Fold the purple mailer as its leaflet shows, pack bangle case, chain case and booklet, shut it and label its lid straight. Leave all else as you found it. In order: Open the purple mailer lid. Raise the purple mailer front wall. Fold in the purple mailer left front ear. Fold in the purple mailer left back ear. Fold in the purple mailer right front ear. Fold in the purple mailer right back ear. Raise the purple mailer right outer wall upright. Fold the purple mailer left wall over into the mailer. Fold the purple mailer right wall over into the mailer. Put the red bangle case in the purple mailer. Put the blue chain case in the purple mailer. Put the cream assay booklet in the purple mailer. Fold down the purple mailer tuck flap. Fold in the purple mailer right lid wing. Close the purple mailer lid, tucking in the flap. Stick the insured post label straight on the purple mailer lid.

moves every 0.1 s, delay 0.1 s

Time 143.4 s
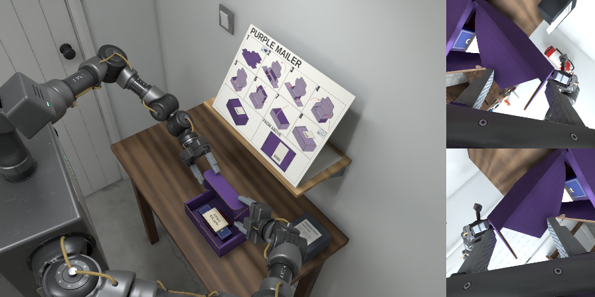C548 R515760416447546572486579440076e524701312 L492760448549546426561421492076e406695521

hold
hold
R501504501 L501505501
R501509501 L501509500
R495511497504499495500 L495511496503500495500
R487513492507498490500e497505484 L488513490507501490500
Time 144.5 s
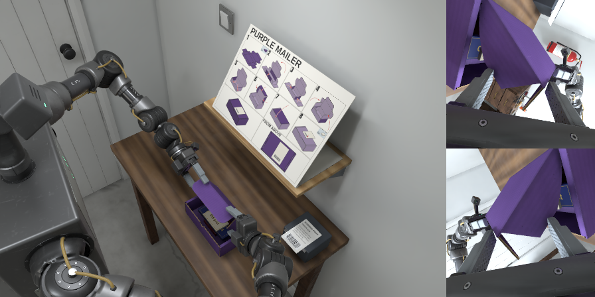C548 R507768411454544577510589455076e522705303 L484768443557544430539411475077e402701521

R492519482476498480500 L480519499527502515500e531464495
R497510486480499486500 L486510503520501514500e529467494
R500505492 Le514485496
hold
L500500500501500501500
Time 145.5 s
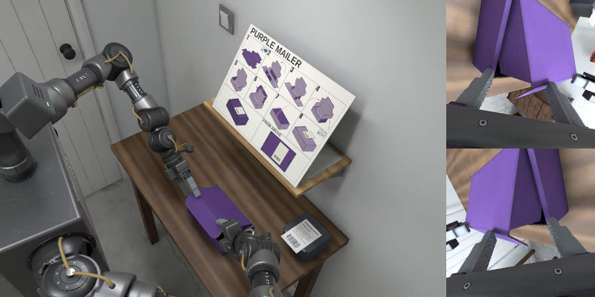C548 R503775405466571562535570438076e524697306 L477776441547571447547429447076e411692519

L520500514507498506500
L538515517510497508500
R502501500 L547532513510496509500
L533529505507497507500
R497501501500502500500 L511517500504499504500
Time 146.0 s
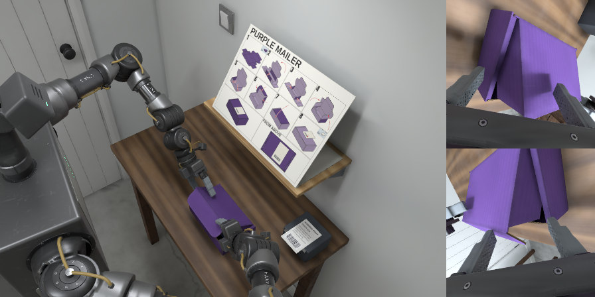C548 R503775405466571562535570438076e524697306 L490781447541581457555441441108e424689512

R475500508498515500500 L497506499
R452499516497528499500
R443507517497534499500
R449521515498532499500e490543532
R470525511498522500500e490537529 L500502499
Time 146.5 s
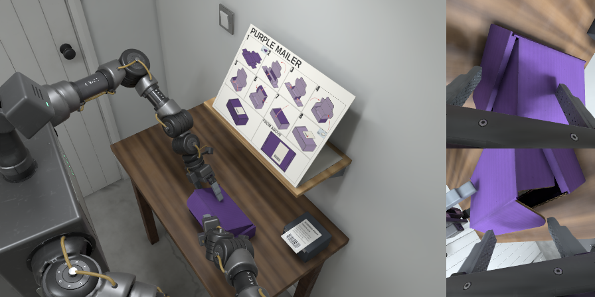C548 R488777409487573567514568428076e523705309 L492785447539583460558444440108e428691509

R494519509e493521515 Le503498498
R509511507e497507504
R513508506500500499500e499502502 L499501499
R513505506e501499502
R513502506e502497502
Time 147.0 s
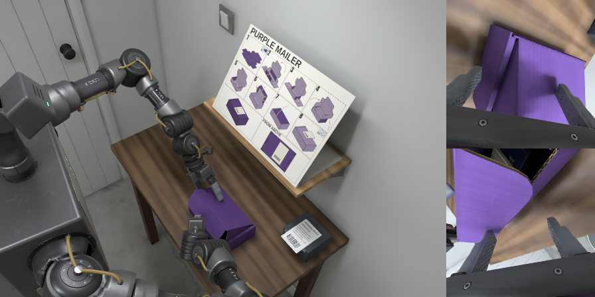C548 R483785414500575567500567425076e520715316 L493786447539583460558444440108e428690509

R510503505e501498501 L498503499501500501500
R505508502e499503500 L496505499502500502500
R500511499 L495507498503501503500
R498511498 L495508498503501503500
R498508498 L496506498503501502500
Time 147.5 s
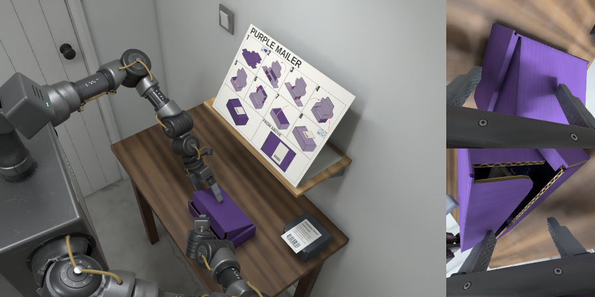C548 R486788416500575567500567425075e519716317 L492787447538584462559446440109e429690508

hold
R501500500 L498503499
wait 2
R501501499 L498507499
R500501497501501500500 L497511499
R496500495 L497514499
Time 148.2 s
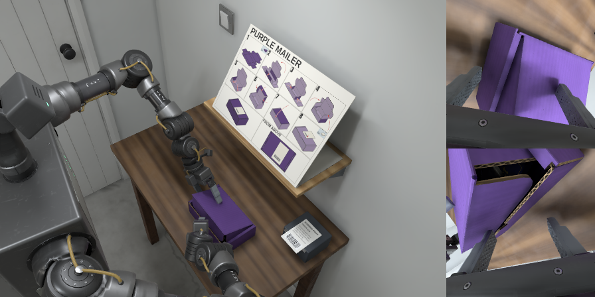C548 R485791415500575566500566425075e518718316 L491788446537585463559448439109e430691507

R493497491501502500460 L498514500
R499489479502502500460 L498513500
R511481468505504499460 L499511501
R532476470512507497460 L499509500
R550475477517511496472e484497439 L499507500
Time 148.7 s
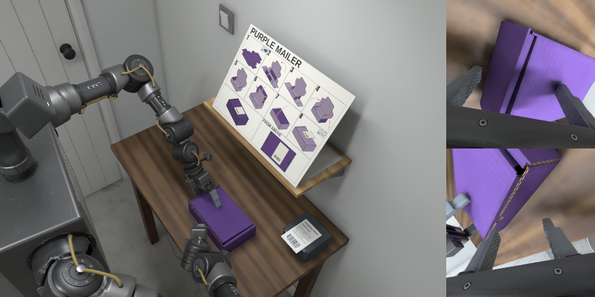C548 R486787407503572569498569428056e517717305 L490793446536585462559448438109e430695506

R562476482520513495500e483497447 L499506500
R564478485520513495500 L499504500
R565486485521513494500 L500496501
R565495484521513494500 L502486502503501502460
R564507483521513494500 L508471504514503503460e524462485
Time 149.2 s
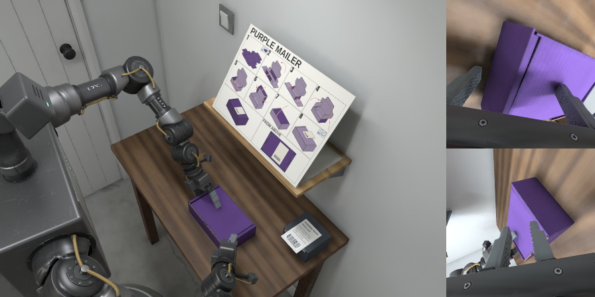C548 R511776398522549584492587451028e510717281 L490794446537585463559448438109e430695506

R562514485520513495500 L513461505526505504460e542442467
R560519485521513495500 L516458507532505505460
R557518487520513495500 L515462507530504504460
R545514497514509496500 L509475506519503503500
R532509509507505498500e498519529 L503489504
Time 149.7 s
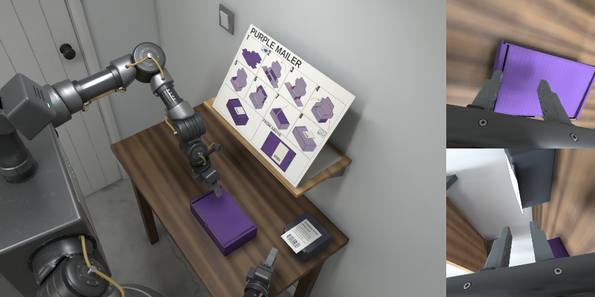C548 R546782389546511588494599491028e502732284 L496777448529596497557480420045e447672490

R517505511
R506502507
hold
hold
hold
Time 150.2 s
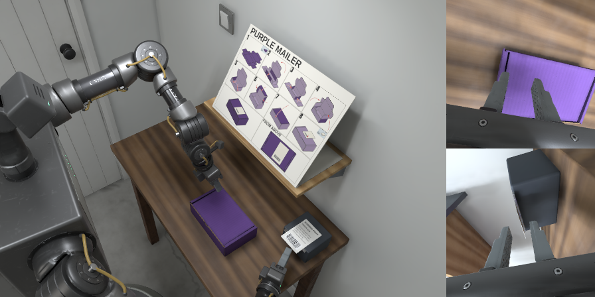C548 R555784392550505587496600497028e501737292 L497774450528596502556486418034e449669487

hold
hold
R500500502 L499501502
hold
R500500500 L500501500
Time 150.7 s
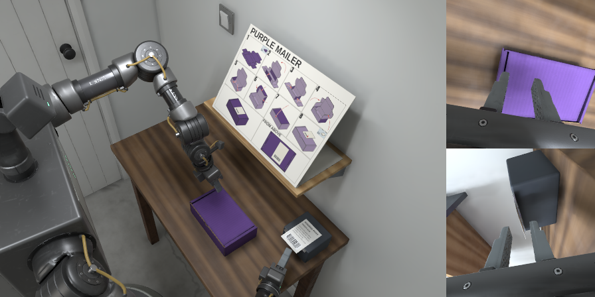C548 R555784392550505587495600497028e501737292 L497774450528596502556486418034e449669487

hold
hold
hold
R505501508
R509501516500500500492
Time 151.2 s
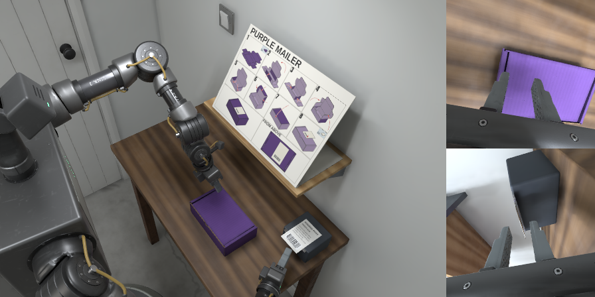C548 R555785392550505587495600497028e501737292 L497774450528596502556486418034e449669487

R511501520
R510500517500501500472
R505500510
R502500503500500500500
hold
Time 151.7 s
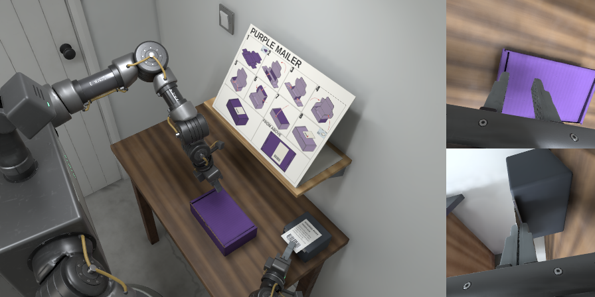C548 R559784400551504586496600498000e502739299 L497774450528596502556486418034e449669487

R500502500
R500498500498500503500
R500493501497500505500
R501484501495500507500
R500477501495499508500
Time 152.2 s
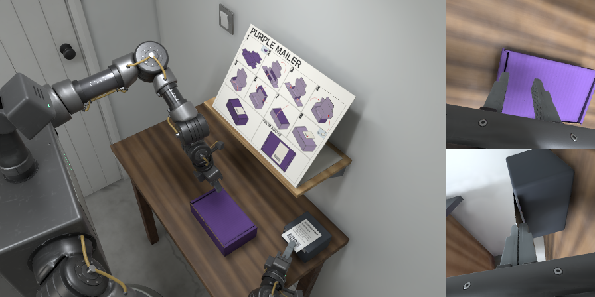C548 R559783400550509586492600495000e504737298 L497775450528596503556486418034e449669487

R492469503497499504500
R481467504500500499500e506483486
R463477510502500497500
R447491516
R437501520501500499500
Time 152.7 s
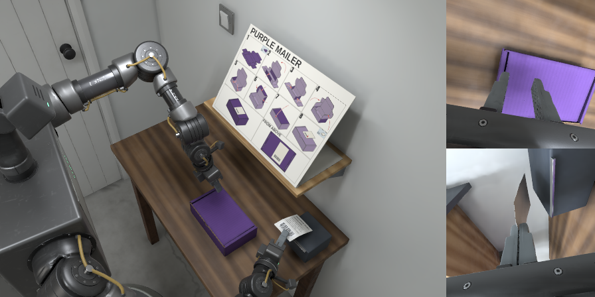C548 R549770403550512586489599492000e508727291 L497774450528596503556486418034e449669487

R437502520501500498500
R436503519501500498500
R437503519e479531518 L502499498501500500500
R437503519502501499500e476533522 L515499487504500500500
R440505518 L530499475508500499500
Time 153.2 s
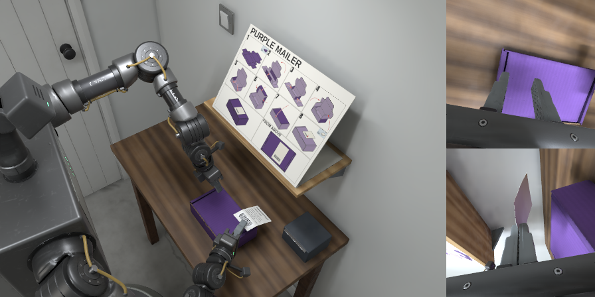C548 R517771413550510586491599493000e499741295 L498774449528596504556487418034e449669486

R449514514501500499500 L540500466511500499500
R463523510501500499500 L540502464512500500500e526517438
R479528506 L527509469508499500500e518528454
R491527503e490508506 L512516479504499500500e509530474
R499517502e495504503 L503514492502500499500e503519489
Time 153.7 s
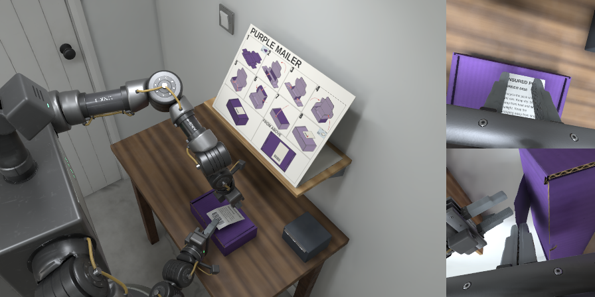C548 R497780418551508586492600495000e485755305 L514776434528594518557500418034e461675461

hold
hold
hold
R500500499
hold
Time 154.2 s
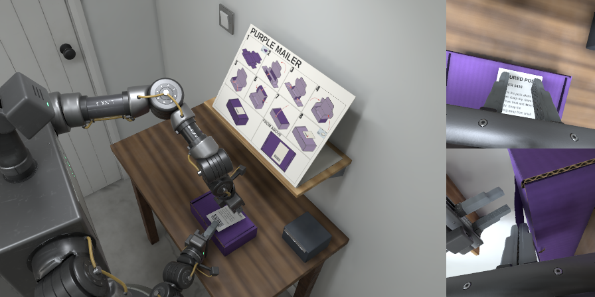C548 R497783418551508586492600495000e484756306 L514779432529594520556500417034e462680458

R500500499
R501500499 L500499500
L500499499
hold
hold
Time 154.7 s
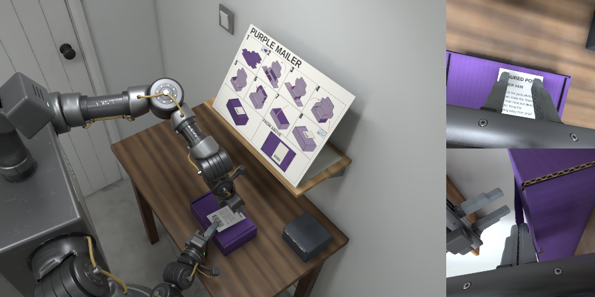C548 R497783418551508586492600495000e484756305 L515779432529594520556500417034e462680458

hold
L500508500
R499500501 L499515500
L499517500
R500500501 L500514500
L500511500
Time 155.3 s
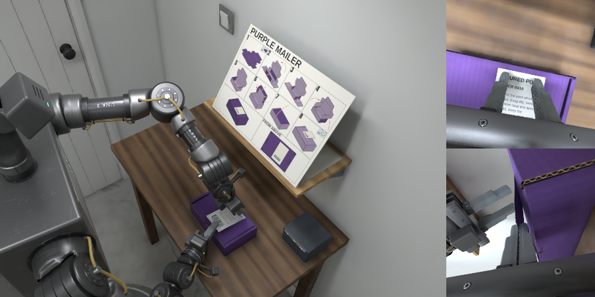C548 R497783418551508586492600495000e484756306 L514784432528594519556500417034e462684457

R500499501500500500512 L500509500e499510500
R500498500 Le499509502
R499498500
R498498498
R496499495
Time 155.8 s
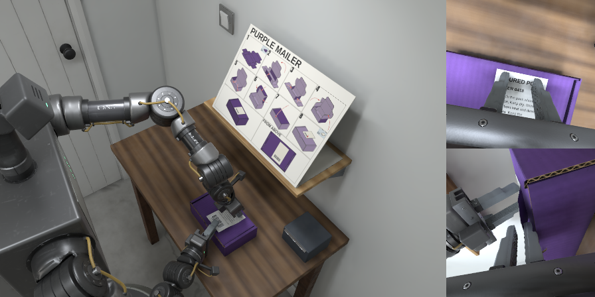C548 R497783418551508586492600495012e484757306 L515786432529594520556500417034e462687457

R492499485
R488497476500500500518 L499504500
R489490465 L496499498
R495485457e503484462 L492495495
R505479452e510475457 L485495489
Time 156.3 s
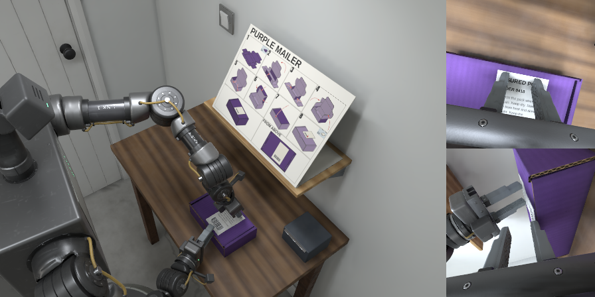C548 R493781409551508586492600495030e483756297 L514786432529594520556500417034e462687458

R515477451e513468455 L478499485
R523478453e514464455 L481506488
R527480458e514462459 L492509494
R526484463e511464465 L498508499
R522486469 L499504499
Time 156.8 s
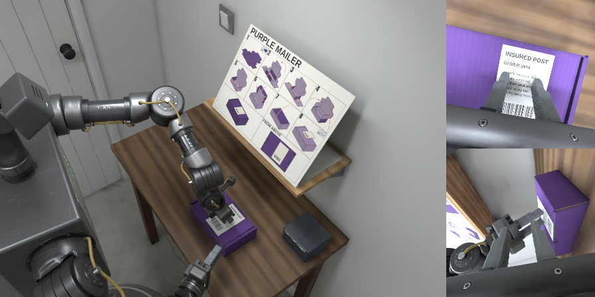C548 R499771387551509586492600495030e489740275 L507786427529594520556500417034e462687457

R514492481 L496499498
L491494494
L483494489
L478499485
L482506488
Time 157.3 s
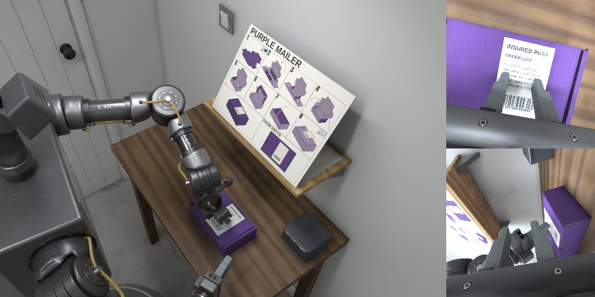C548 R507766377551508586492600495030e491731267 L503785425529594519556500417034e462686457

L491510494
L497509499
L499504500
L499498500
L498489502
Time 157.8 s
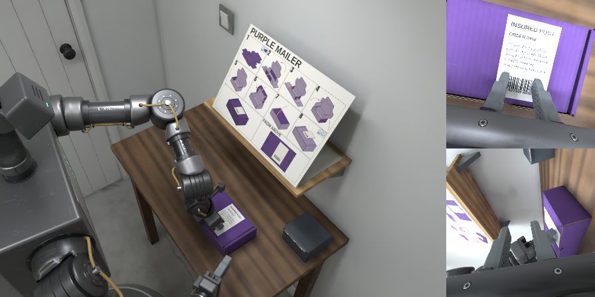C548 R507766377551508586492600495030e491731267 L498787421529594520556500417034e462688455

L493476510
L485466518
L481461523e493464526
L480460525e492453521
L482464523e490456520
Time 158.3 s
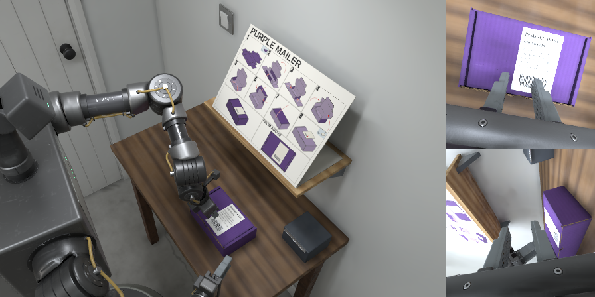C548 R507766377551508586492600495030e491731267 L493774427529594519556500417034e461677463

L484470519e490468517
L490482511e493483512
Le498493502
hold
hold
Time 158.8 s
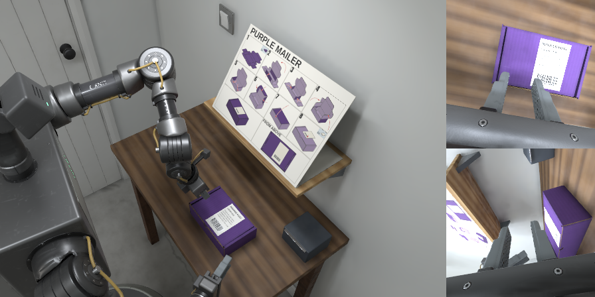C548 R507766377551508586492600495030e491731267 L487762435529594519556500417034e457663470

hold
hold
hold
hold
hold
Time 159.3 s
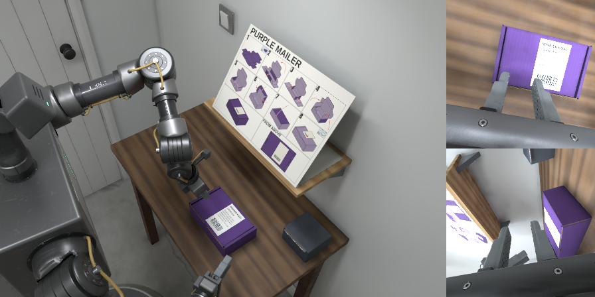C548 R507766377551508586492600495030e491731267 L487762435529594520556500417034e457663470

hold
hold
hold
hold
hold
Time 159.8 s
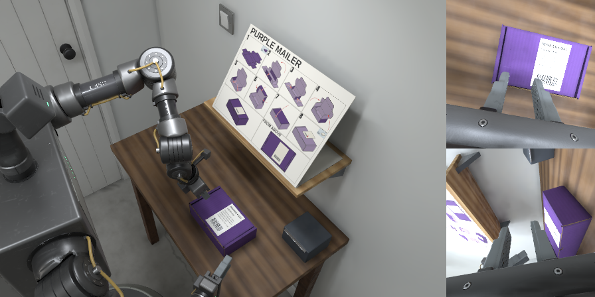C548 R507766377551508586492600495030e491731267 L487762435529594520556500417034e457663470

hold
hold
hold
hold
hold
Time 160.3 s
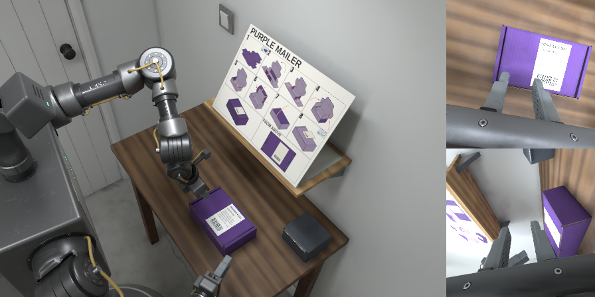C548 R507766377551508586492600495030e491731267 L487762435529594520556500417034e457663470

done
